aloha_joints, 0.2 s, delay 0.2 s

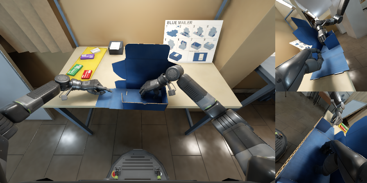R joints 48 28 -46 91 75 -77 -43, 468 -70 797, 0 0 -100, 8 100 0, 53, tips 15 14 124, 21 85 125, 4 80 124, -13 81 122, -27 84 109. L joints 54 52 -66 70 143 -63 -92, 490 220 795, 0 -51 -86, -18 84 -50, 0, tips 32 -78 94, 29 -110 121, 6 -40 65, -10 -38 59, -22 -37 55. Torso joints 255. Base. Head 0 49. Camera 103 2 1336, 60 0 -80, 0 -100 0
[0.951, 0.902, -1.159, 1.215, 2.497, -1.108, -1.601, 0.00, 0.032, -0.078, 0.094, 0.029, -0.110, 0.121, 0.006, -0.040, 0.065, -0.010, -0.038, 0.059, -0.022, -0.037, 0.055, 0.840, 0.492, -0.811, 1.594, 1.306, -1.340, -0.746, 0.55, 0.015, 0.014, 0.124, 0.021, 0.085, 0.125, 0.004, 0.080, 0.124, -0.013, 0.081, 0.122, -0.027, 0.084, 0.109, 0.255, 0.000, 0.000, 0.000, 0.001, 0.851]

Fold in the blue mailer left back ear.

[1.016, 0.801, -1.184, 1.090, 2.437, -0.943, -1.344, 0.00, 0.032, -0.078, 0.095, 0.029, -0.110, 0.121, 0.006, -0.040, 0.064, -0.010, -0.038, 0.059, -0.022, -0.038, 0.055, 0.827, 0.493, -0.818, 1.582, 1.298, -1.333, -0.759, 0.56, 0.015, 0.013, 0.124, 0.021, 0.083, 0.126, 0.004, 0.081, 0.125, -0.013, 0.081, 0.122, -0.027, 0.083, 0.109, 0.255, 0.000, 0.000, 0.000, 0.000, 0.851]
